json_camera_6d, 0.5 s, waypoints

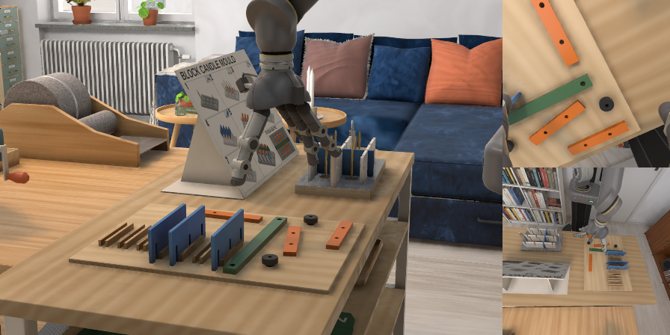R 49 -6 1440, 2 96 27, 77 -19 61, 152, tips 0 -92 176, 30 120 161, 0 90 178, -30 120 161. Camera 1264, -1 -97 -26
{"arm": {"position": [0.049, -0.006, 1.440], "rotation": [-0.641, -0.197, 0.742, 0.767, -0.190, 0.613], "gripper": 0.152, "thumb": [0.000, -0.092, 0.176], "index": [0.030, 0.120, 0.161], "middle": [0.000, 0.090, 0.178], "ring": [-0.030, 0.120, 0.161]}}

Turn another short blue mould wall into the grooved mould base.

{"arm": {"position": [-0.035, 0.048, 1.287], "rotation": [-0.948, -0.074, 0.311, 0.319, -0.254, 0.913], "gripper": 0.152, "thumb": [0.000, -0.093, 0.176], "index": [0.030, 0.121, 0.159], "middle": [0.000, 0.090, 0.178], "ring": [-0.030, 0.121, 0.159]}}
